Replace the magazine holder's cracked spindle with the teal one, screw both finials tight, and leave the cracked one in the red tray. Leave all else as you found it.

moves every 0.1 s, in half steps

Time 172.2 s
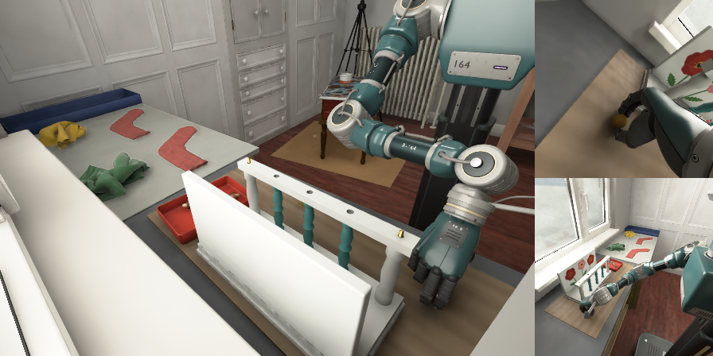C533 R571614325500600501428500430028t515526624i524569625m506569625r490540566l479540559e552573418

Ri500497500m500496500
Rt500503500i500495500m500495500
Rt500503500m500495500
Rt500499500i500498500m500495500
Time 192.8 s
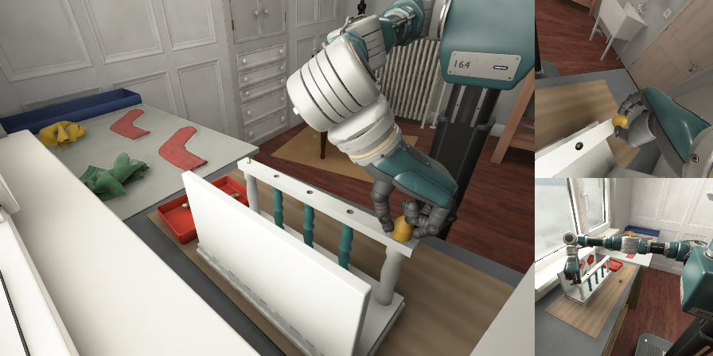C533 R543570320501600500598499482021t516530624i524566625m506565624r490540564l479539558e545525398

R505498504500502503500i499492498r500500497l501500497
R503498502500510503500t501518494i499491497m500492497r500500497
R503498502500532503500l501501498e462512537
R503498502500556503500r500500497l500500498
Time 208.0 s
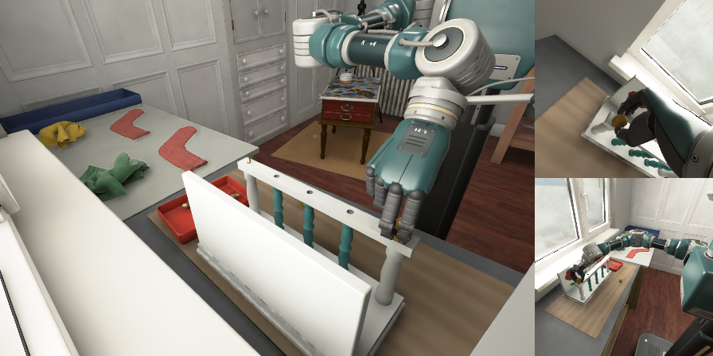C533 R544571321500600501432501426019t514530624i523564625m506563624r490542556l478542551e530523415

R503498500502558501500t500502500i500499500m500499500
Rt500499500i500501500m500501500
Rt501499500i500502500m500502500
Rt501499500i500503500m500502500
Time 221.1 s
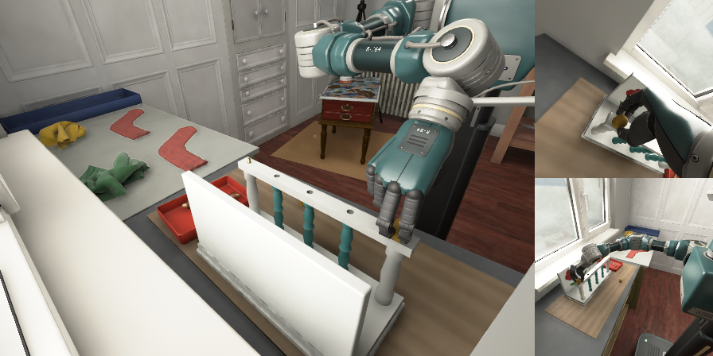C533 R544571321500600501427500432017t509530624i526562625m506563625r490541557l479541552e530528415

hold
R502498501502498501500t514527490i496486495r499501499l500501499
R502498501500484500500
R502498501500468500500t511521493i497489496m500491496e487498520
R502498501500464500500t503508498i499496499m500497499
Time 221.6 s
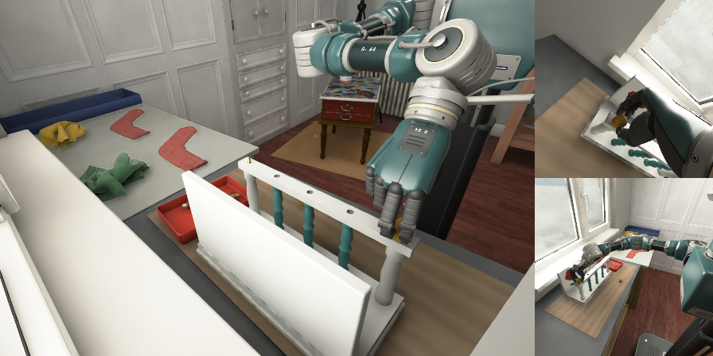C533 R544571321500600501435500424018t512530624i526563625m506562625r490542556l478542551e528528418

R503498500500470500500t497500500i500499500m500501500l500499500
R503498500500480500500t496499500i500500499m500502500
R503498500500490500500t497499500i500501500m500502500
Rt499499499i500502500m500503500
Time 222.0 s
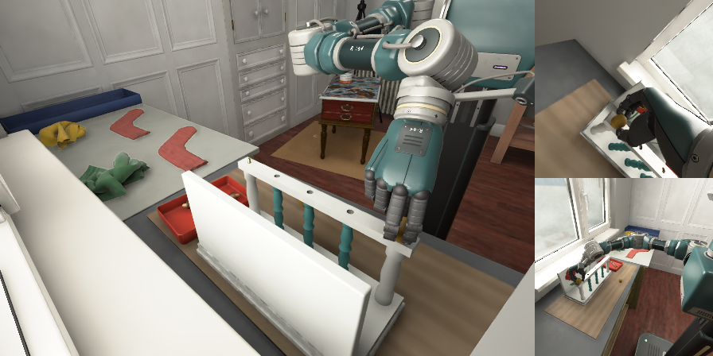C533 R544570321499600501447501415022t510528624i526565625m506564625r490542556l478541551e527528420

Rt500495499i499505500m500506500r500500502l501500501
Rt503494500i499507500m500506500r500500504l501499503
Rt504495500i498505500m500505500r500499503l501498504
Rt504498501r500499506l501499505
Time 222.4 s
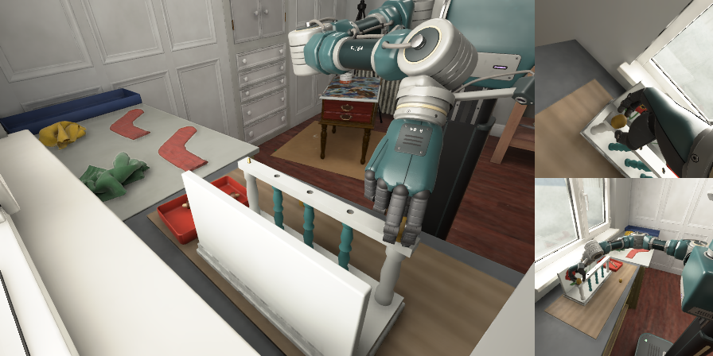C533 R544570321500600501447501415034t512522624i525571625m506571625r490541559l478540554e527528420

R504500501i499501500
R504496501m501501500r500500504l500500503
R504480501
R503460502t501499500i500501500m500501500r500500502l500500502
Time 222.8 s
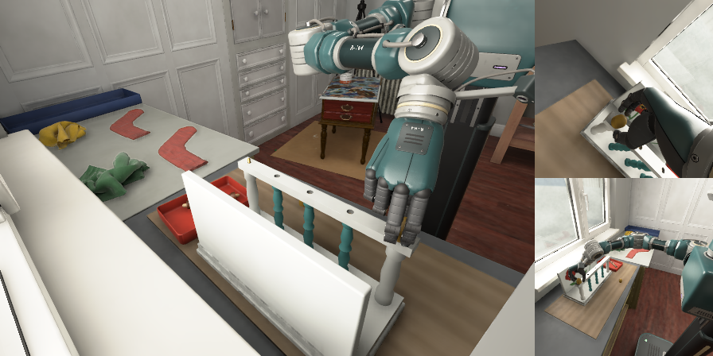C533 R544569321500600501447501415036t514522625i524572625m506572625r490541564l478539558e527527420

R502444511498500503500
R498440526494500505500e485470524
R492472557484500511500
R488510586478500516500
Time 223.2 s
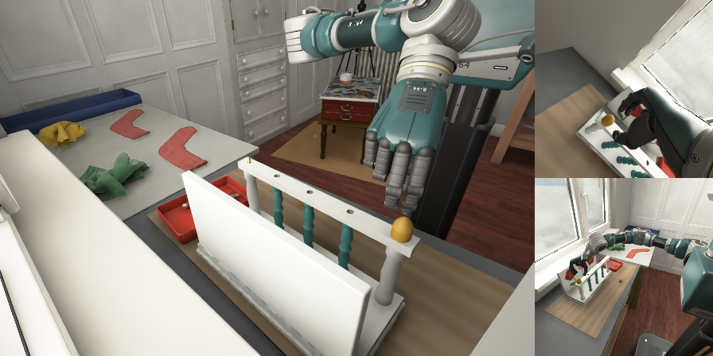C533 R543559326496600496448494415037t515521625i524573626m506573625r490540566l478539559e523523426

R486536605474500518500
R488536606472500517500
R487538603476500515500
R486538598480500513500e491526621
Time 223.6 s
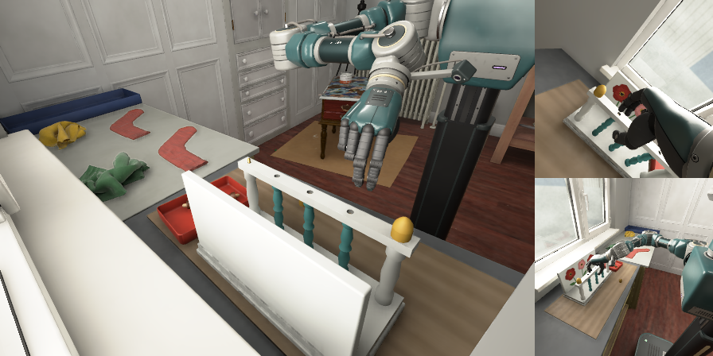C533 R539566347485596477450472418037t515521625i524573626m506573625r490540566l478539559e517531451

R480542596487500510500e498516622
R477544593
R473546592503500500500
R471546588509500494500
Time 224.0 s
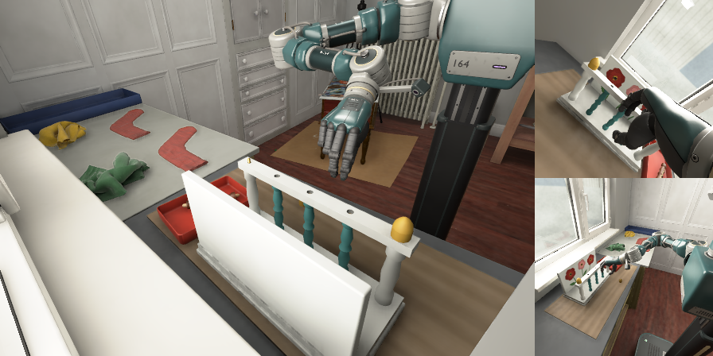C533 R534575367481594472451466420037t515521625i524573626m506573625r490540566l478539559e518534475

R466548585516500489500
R464550581522500487500
R461550578528502483500
R461552575529500482500
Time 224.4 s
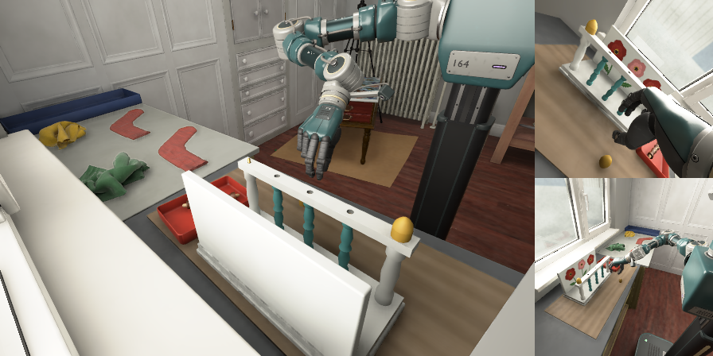C533 R527586384490598486448482416037t515521625i524573625m506573625r490540566l478539559e522530492

R464558568525500484500
R471564556521500486500e511492526
R485560534513500492500e504498505
R494546515507500498500
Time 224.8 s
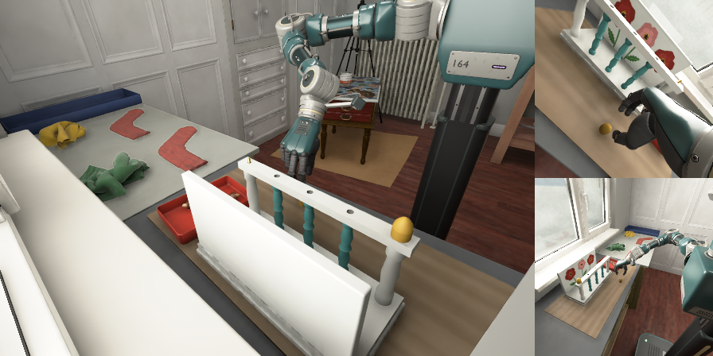C533 R520599396500600500447500415037t515521625i524573626m506573625r490540566l478539559e524529497

R502526504
R503510500
hold
R503498500
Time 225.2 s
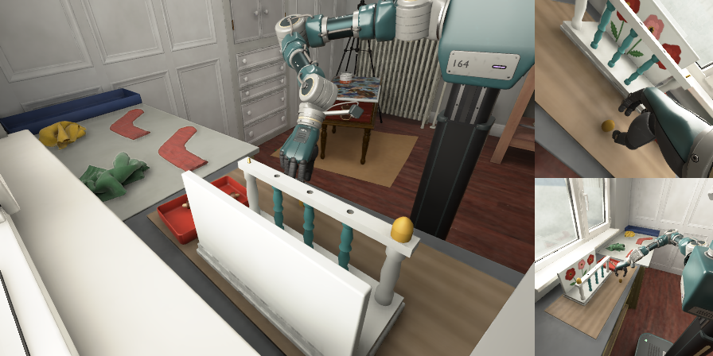C533 R520602397500600501447501415037t515521625i524573626m506573625r490540566l478539559e524529497

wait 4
R501498498
hold
hold
hold
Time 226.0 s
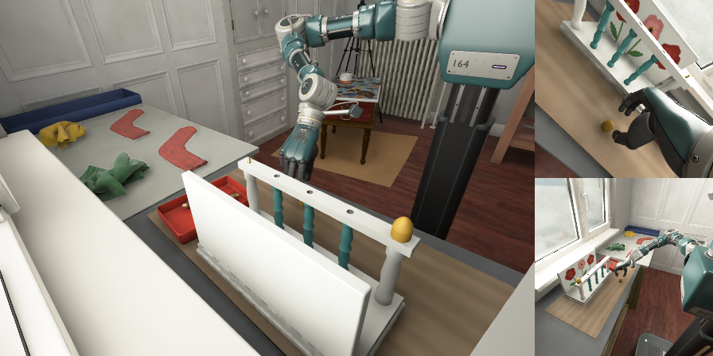C533 R520602397500600501447501415037t515521625i524573625m506573625r490540566l478539559e524529497

R504518501498500499500
R504536501
R504546501
R503544500500500500500
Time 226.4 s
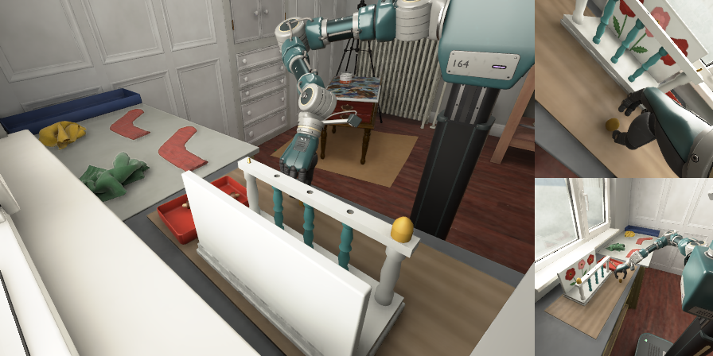C533 R520608397500600500447501415037t515521625i524573626m506573625r490540566l478539559e524532496

R504540501
R504530501
R503516500
hold
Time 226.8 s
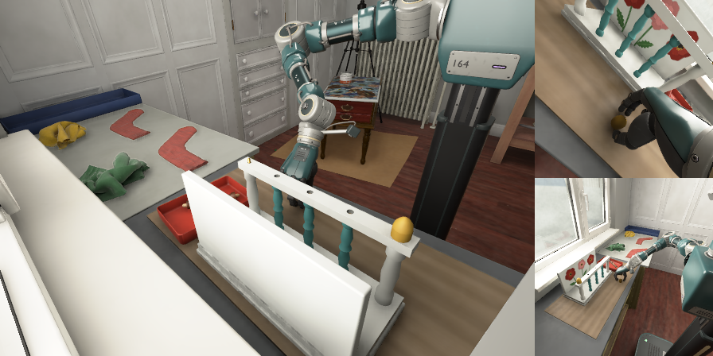C533 R521615397501600501447501415037t515521625i524573625m506573625r490540566l478539559e524534494

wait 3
R504498501t500503500i499498500
Rt500508499i499496500m500497500r500500499l501500499
Rt500506500i500495500m500496500r500500501l501500500
Rt500505500i500495500m500496500
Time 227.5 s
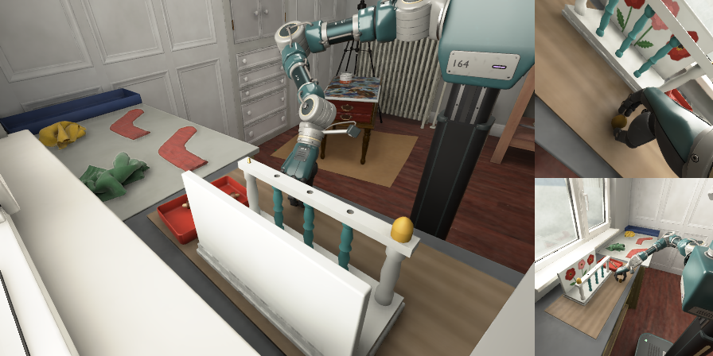C533 R521614397501600500447501415029t515526624i523569626m506570625r490540565l479539559e524534494

Rt500503500i500495500m500496500r500500501l500500501
Rt500504500i500495500m500496500
Rt500499500i500499500m500496500
Rt500499500m500496501
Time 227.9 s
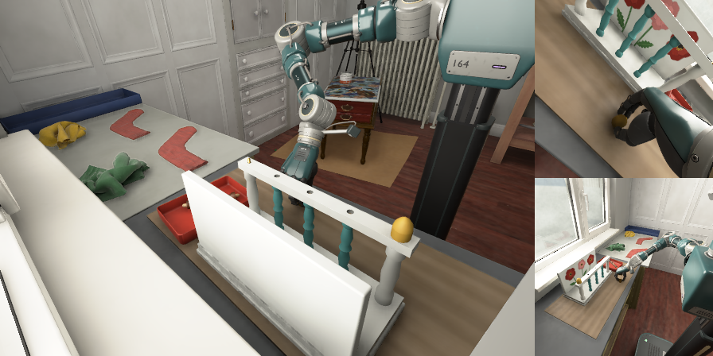C533 R521614397501600501447501415023t515528625i524566626m506566625r490540566l479539560e524534494

Rm500495500
Rm500498500
Rt500508498i500496499m500498498r500500499l500500499
Rt501512497i499494498m500498498r500500497l501500497
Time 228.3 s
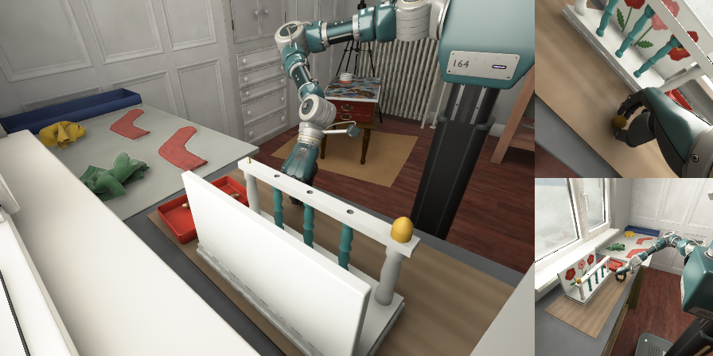C533 R521614397501600501447501415023t515527625i524565626m506563625r490540566l478539560e524534494

hold
Rt501511497i499494498m500495498r500500497l501501497
Rt501513497i499493498m500494498r500500497l501500497
Rt501514496l500500498
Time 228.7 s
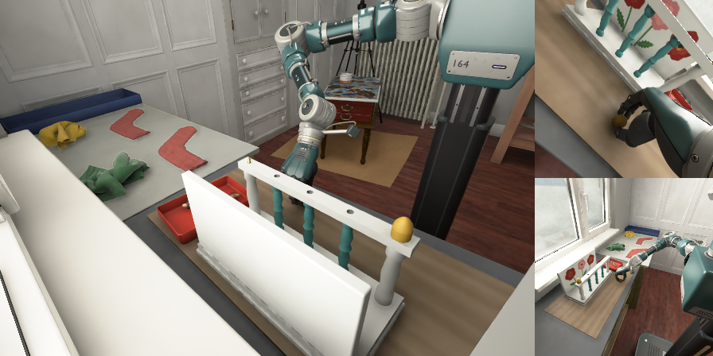C533 R521614397501600501447501415020t515528624i523564625m506563625r490540562l479540556e524534494

Rr500500497l500500498
Rl500500498
R503496500r500501497l500501498
R503472500
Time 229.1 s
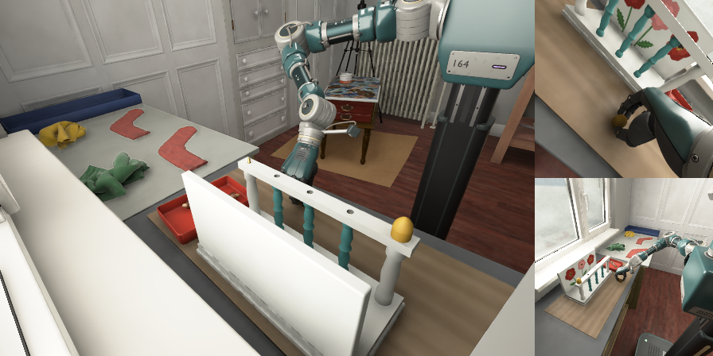C533 R521614397501600501447501415020t515529624i523564625m506563625r490541559l479540553e524534494

R502446501500498500500
R495426496497486500500t501513497r500501498l500501498
R486420492496474499500
R480428490496464499500
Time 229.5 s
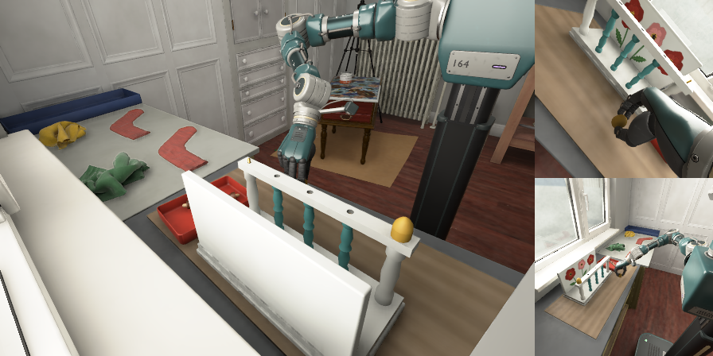C533 R519599396501600499458499409020t515529624i523564625m506563625r490542557l478541551e524529498

R477440490496462499500r500501499
R477446488493460500500
R477446488493460500500
R478448489493460500500t501514496i499492498m500494498
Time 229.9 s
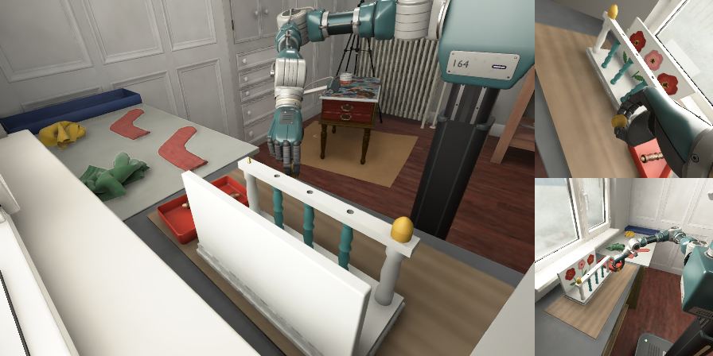C533 R513588393502600495484495401020t515529624i523564625m506563625r490542556l478541551e525525500

R480448487494458501500i499493498
R480448487494458501500t501515496i499492498
R480448487493458500500t501517495i499491498m500493497e488490476
R478448489493460500500t502519494i499490497m500492497
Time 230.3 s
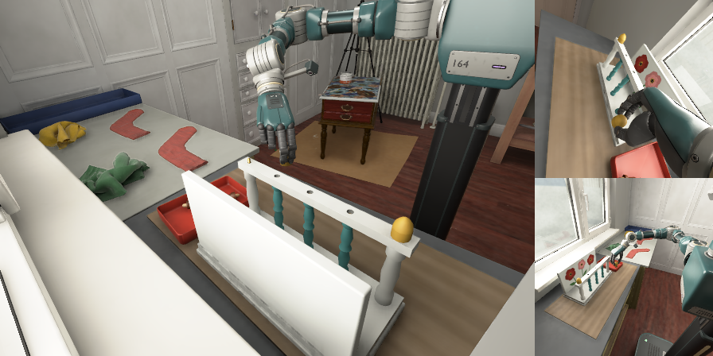C533 R508578391504599491513490401020t515529624i524564625m506563625r490542556l478541551e523523497

R478446489493460500500
R480446487493460500500t502516495i498491497m500493497
R478446486493458500500t501513496i498493498m500494498r499501499
R475448486494460501500
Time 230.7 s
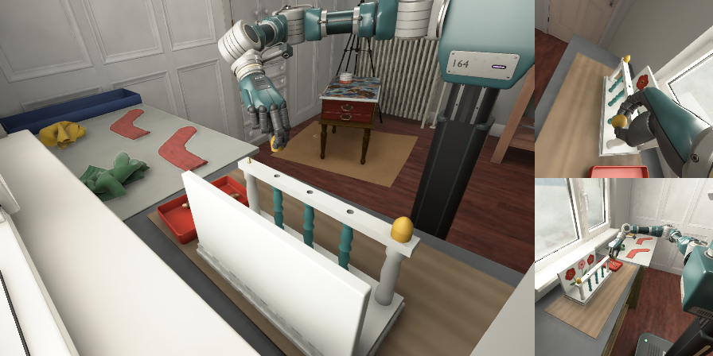C533 R502567388508599487541485410020t515529624i524564625m507563625r490543556l478541551e520522490

R469452484494460501500i499493498
R452462477494464501500t502514496
R440476470496470499500
R442494471
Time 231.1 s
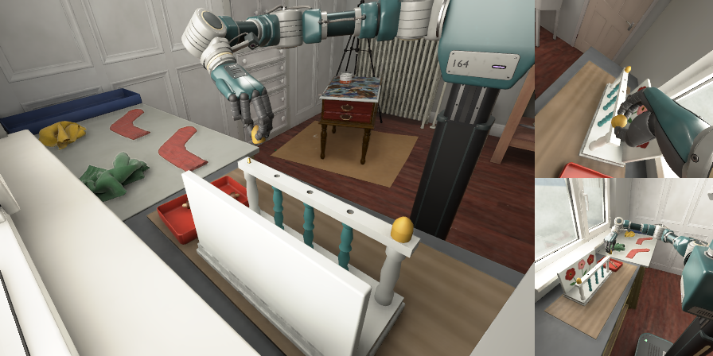C533 R492560382511598486561482422020t515529624i524564625m507563625r489543556l478541551e516522474

R454504475500494500500t502517495i499491497m499493497
R476506489t502515496i499492498m499494498
Rt502513496i499493498m500495498
R502500501m500495498
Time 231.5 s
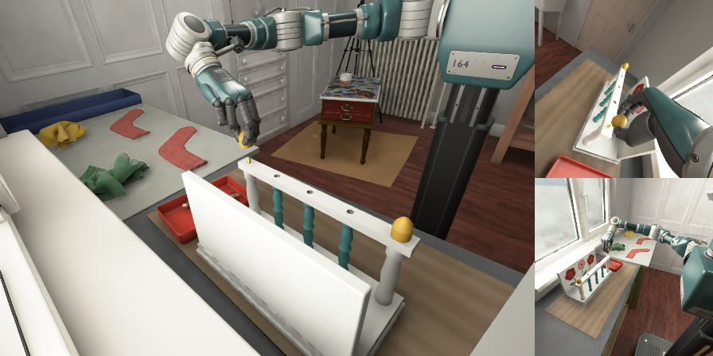C533 R487561380511598486561482423020t515529624i524564625m506563625r489543556l478541551e516523466

hold
hold
hold
R504498501
hold
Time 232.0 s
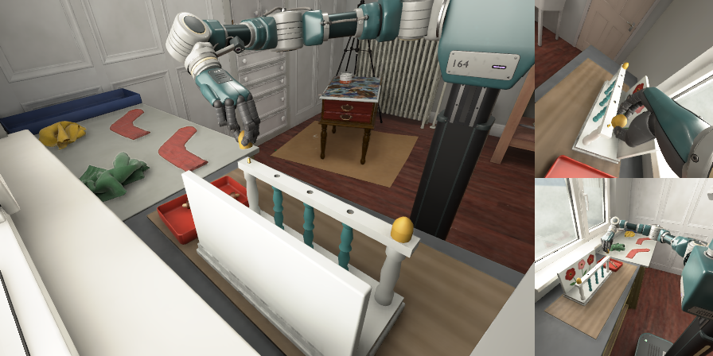C533 R487561380511598486561482423020t516529624i524564625m506563625r489543556l478541551e516523465

R504500501
R504514501e502498501
R504530501500500503500e500506500
R506532502
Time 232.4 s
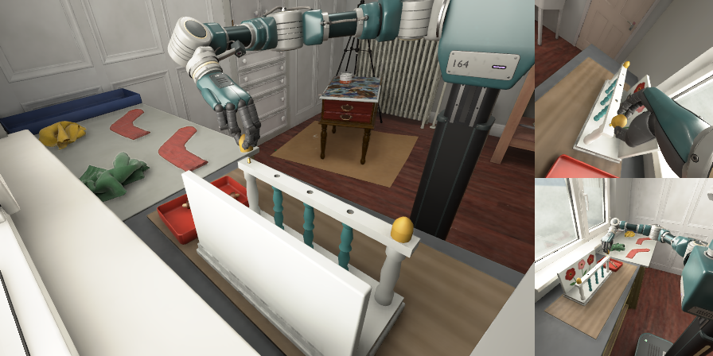C533 R487564380510599487561483423020t516529624i524564625m506563625r489543556l478541551e516523466

R506524502
R506512499
R505506496
R506502495
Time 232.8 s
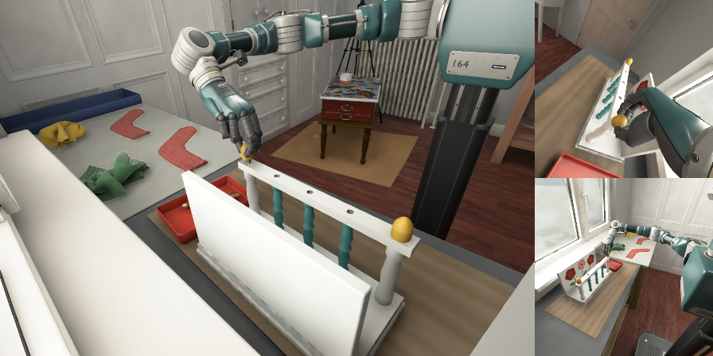C533 R487568380510599487561483423020t516529624i524564625m506563625r489543556l478541551e516525466

hold
R507500498502500501500
R507500498503502502500
R508500496510502507500
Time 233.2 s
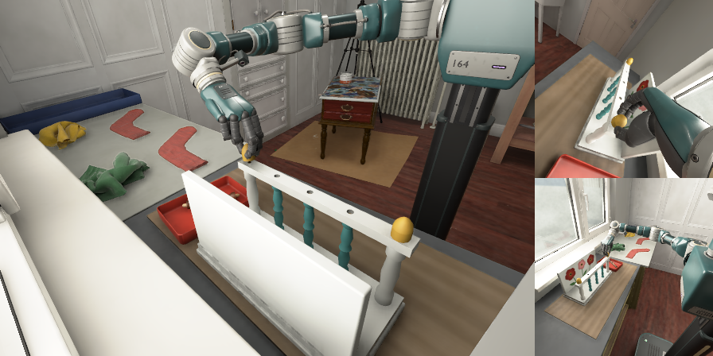C533 R488568379509599488561484422020t516529624i524564625m506563625r489543556l478541551e516525466

R505500496514500511500
R506500495518500513500
R505500496518500513500
R506498499511500508500
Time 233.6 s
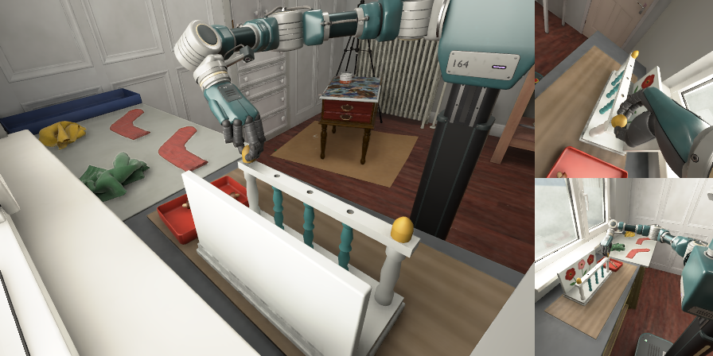C533 R488569379502600497562497421020t516529624i524564625m506563625r489543556l478541551e515522464

R504498501
hold
hold
hold
Rt501513497i498491498
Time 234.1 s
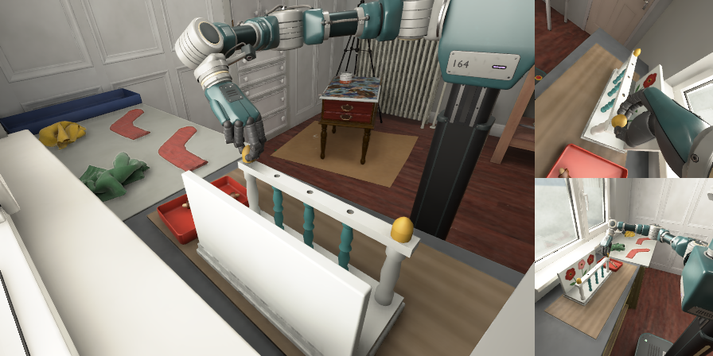C533 R488569379500600500562500421020t516529624i524564625m506563625r489543556l478541551e515522464

hold
R503500502
hold
hold
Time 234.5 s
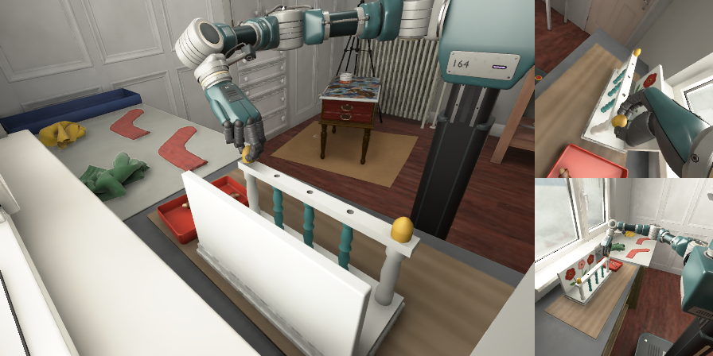C533 R488569379500600500562500421020t515529624i524564626m506563625r489543556l478541551e515522464

R503498502t501515496i498490497
Rt501514496i498491497
R503500502502522501500t502517495i498489496m500493498
R503500502502562501500t502518494i498488496m500492497e504488561
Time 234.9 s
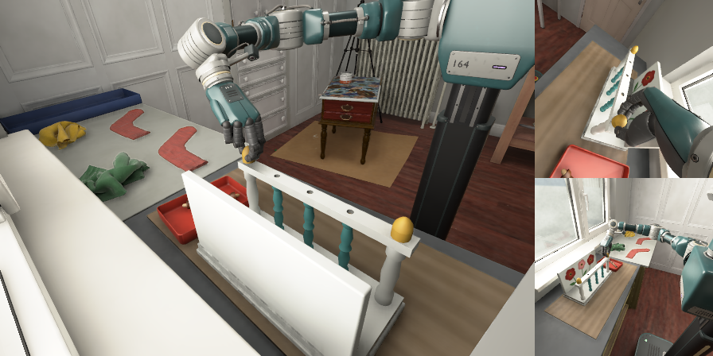C533 R488569379500600501553501415019t515530624i524564625m506563625r489543556l478541551e516522465

R505500504500590500500
R506500505499596502500
R506500502499592502500t503517495m500491496
R506500502499588502500
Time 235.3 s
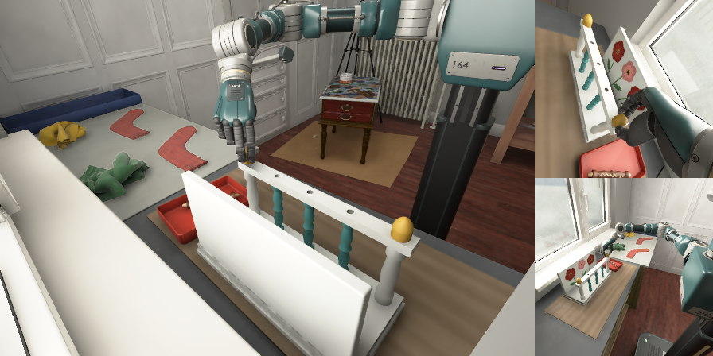C533 R488570379499600501498501400019t514531624i524565626m506564625r489543556l478541551e517518479

R504500501500584500500
R504500501500584500500
R503500502499586502500e496508492
R503500502499588502500e493520480
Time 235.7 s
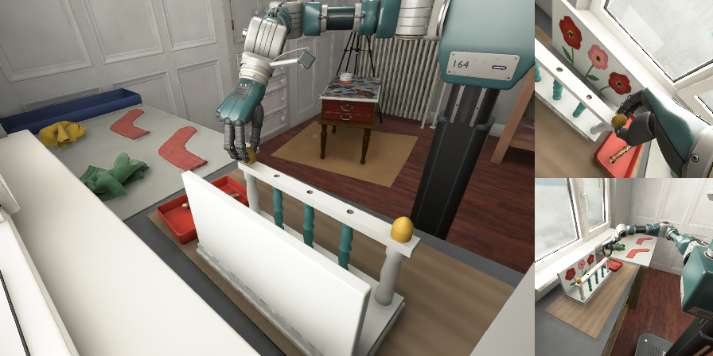C533 R489570380500600501437501423019t515531624i524565626m506564625r489543556l478541551e518517481

R503500502499594502500
R503500500500602500500
R503500500500606500500
R503500500502600501500t502513497i498490497m500494498
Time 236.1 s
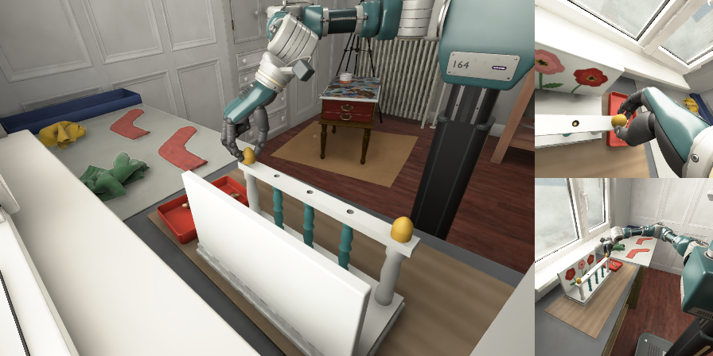C533 R489570379500600500401500483019t515530624i524565626m506563625r489543556l478541551e516519470

R503498500500564503500t501505499i500497499m500498499
Rt500500499i500501500m500501500
Rt501500500i500502500m500502500
Rt500499500i500503500m500503500
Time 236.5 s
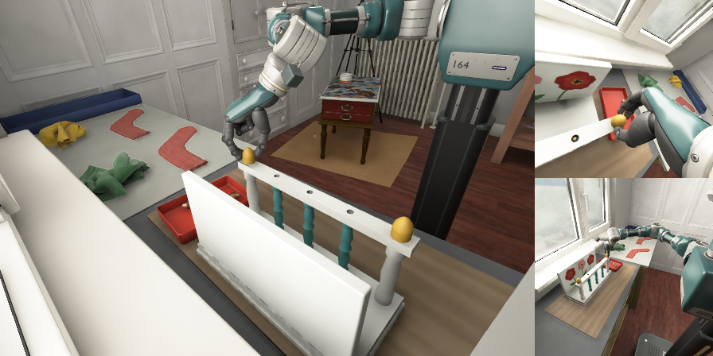C533 R488570380499600501400499502023t516527624i524566626m506564625r489543556l478541551e515520463

Rt500499500i500503500m500503500
R503500500t500498499i500503500m500503500
hold
hold
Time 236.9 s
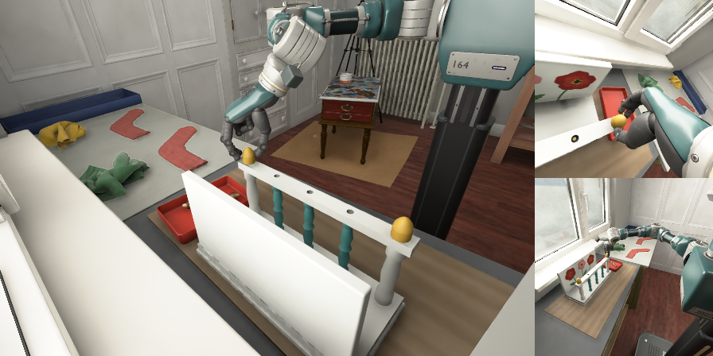C533 R488570380499600501400499502029t515525623i524570626m506568625r489543556l478541551e515520463

R503498500501454498500e501494538
R503498500501410498500t500500501m500501500r500498504l500499504
R500498503500388500500l500499503
R503500502499388502500t500499501r500498507l501498506e511500576
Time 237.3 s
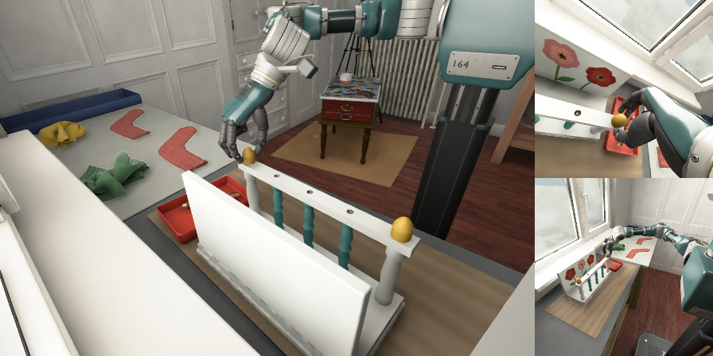C533 R488570380500600502416501446029t515525624i524570626m506569625r490541559l478540554e516519474

R503498500499396502500r500500504l501500503
R502496497497404500500r500500504l500500503e505494534
R501496498498410499500l500500502
R500496500498414499500r500500502
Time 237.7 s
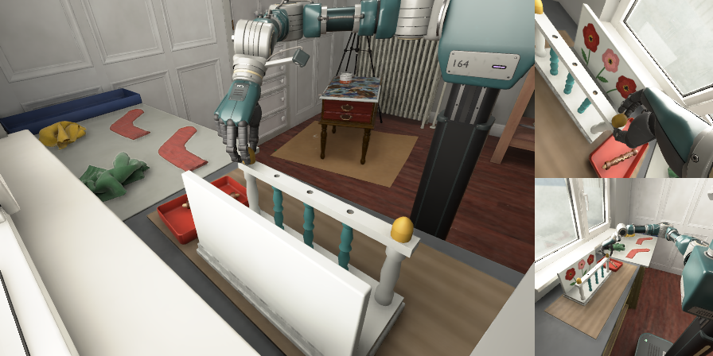C533 R488570379500600502468501405030t515524625i524570626m506569625r490541564l478540558e518518482

R503498500498416499500r500500502
R503498500499412502500l501500501
R503498500499402502500r500499501e490536440
R503498500500394500500t500505500i500496500m500497500l501500501
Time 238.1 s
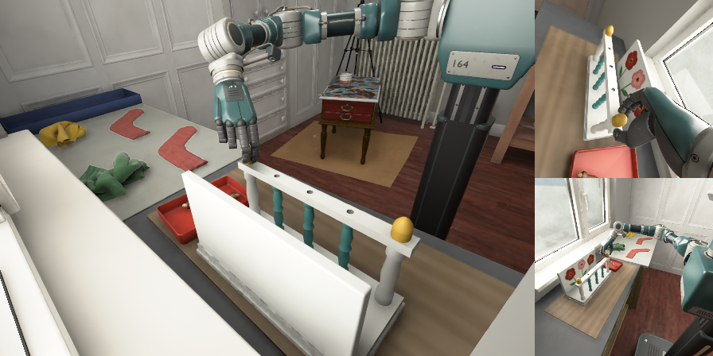C533 R488570379499600501532501405030t515524625i524570626m506569625r490541566l479539559e517523475

R504500498500388497500t500510500i500490500m500491500
R504496498498398499500t500503500i500498500m500499500
R506498502500438500500t500507497i499497498m500498498r500500498l500500499
R505498504t501515494i498495497m500497497r500500497l500500497
